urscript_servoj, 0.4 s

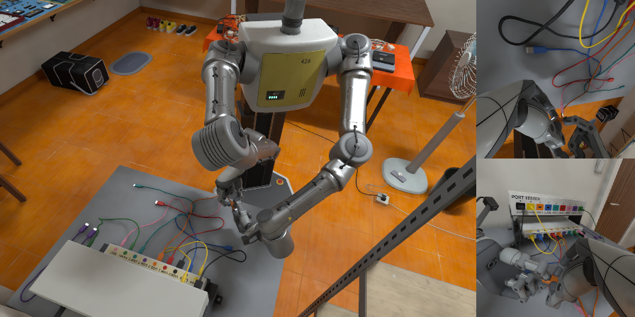R joints 93 32 -128 137 -130 99 38, 403 -253 106, 45 6 -89, 27 -96 7, 2, tips 18 38 122, 19 65 124, 7 48 67, -11 47 60. L joints 74 -4 -79 50 131 -83 71, 413 -247 107, -96 -28 5, 1 12 99, 0, tips 18 -41 122, 19 -61 124, 7 -47 73, -11 -44 65. Torso joints 771. Base. Camera 879 -369 923, -63 17 -76, 21 98 4
servoj([1.6147, 0.5513, -2.2409, 2.3962, -2.2775, 1.7281, 0.6656]) # right
rq_move(250) # right
set_thumb([0.018, 0.038, 0.122]) # right
set_index([0.019, 0.065, 0.124]) # right
set_middle([0.007, 0.048, 0.067]) # right
set_ring([-0.011, 0.047, 0.060]) # right
servoj([1.3002, -0.0659, -1.3809, 0.8723, 2.2883, -1.4500, 1.2329]) # left
rq_move(255) # left
set_thumb([0.018, -0.041, 0.122]) # left
set_index([0.019, -0.061, 0.124]) # left
set_middle([0.007, -0.047, 0.073]) # left
set_ring([-0.011, -0.044, 0.065]) # left
set_torso([0.771])
set_base([0.000, 0.000, 0.0000])

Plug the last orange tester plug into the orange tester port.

servoj([1.6137, 0.5507, -2.2415, 2.3955, -2.2785, 1.7284, 0.6659]) # right
rq_move(255) # right
set_thumb([0.020, 0.047, 0.118]) # right
set_index([0.021, 0.055, 0.119]) # right
set_middle([0.007, 0.048, 0.068]) # right
set_thumb([0.018, -0.050, 0.118]) # left
set_index([0.021, -0.050, 0.118]) # left
set_middle([0.007, -0.048, 0.068]) # left
set_ring([-0.011, -0.046, 0.060]) # left
